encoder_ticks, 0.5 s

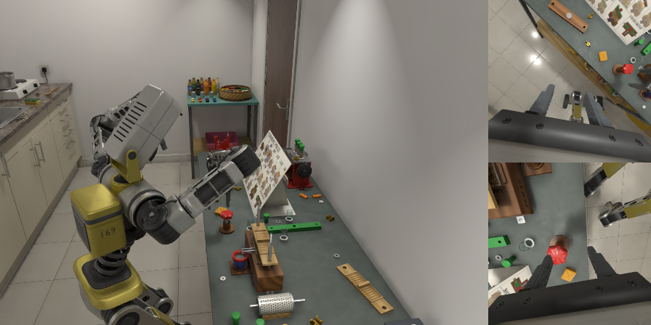R joints 123 14 -118 104 -61 67 10, 385 -21 143, 0 0 -100, -91 42 0, 66. L joints 128 71 -76 128 -62 112 -117, 295 271 333, 30 0 -96, 0 -100 0, 57. Torso joints 355. Base. Camera -307 -1011 911, 58 69 -43, 77 -63 2
3442,2204,703,3227,1352,2805,2166,66,3503,2858,1187,3503,1338,3318,716,57,355,0,0,2048

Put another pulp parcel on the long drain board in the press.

3418,2110,683,3097,1389,2797,2360,66,3503,2859,1187,3503,1338,3318,716,57,355,0,0,2048
